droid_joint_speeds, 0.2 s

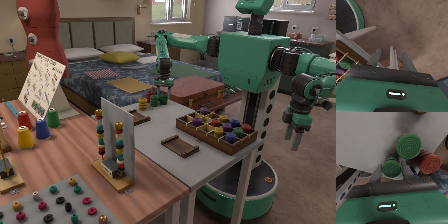R joints 98 72 -115 130 81 -75 24, 416 -332 50, 0 1 -100, 56 -83 -1, 55. L joints 92 82 -90 109 91 -92 -19, 486 495 150, 0 0 -100, 72 69 0, 63. Torso joints 545. Base. Camera 1320 802 591, -58 -70 -41, -78 63 4

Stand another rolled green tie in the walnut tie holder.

[0.00, 0.00, 0.00, 0.00, 0.00, 0.00, -0.01, 0.50, 0.00, 0.00, 0.00, 0.00, 0.00, 0.00, 0.00, 0.43, 0.000, 0.000, 0.000, 0.00]
